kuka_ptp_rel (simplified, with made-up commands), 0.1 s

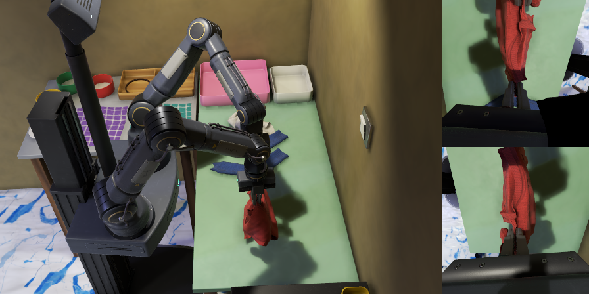R joints -26 38 -6 97 -19 53 -69, 462 -75 179, 1 0 -100, 98 21 1, 4. L joints 6 39 37 102 -44 62 -29, 441 72 186, 1 -5 -100, -99 -13 0, 4. Torso joints 536. Base. Camera 527 -1093 1368, -12 72 -68, 99 11 -6

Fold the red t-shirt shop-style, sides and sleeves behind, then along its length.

R: PTP_REL {A1 0.20, A2 0.76, A3 0.01, A4 -2.03, A5 0.34, A6 1.23, A7 0.14}
R: GRIP(0.0)
L: PTP_REL {A1 0.00, A2 0.43, A3 -0.08, A4 -1.76, A5 0.21, A6 0.99, A7 -1.12}
L: GRIP(0.0)
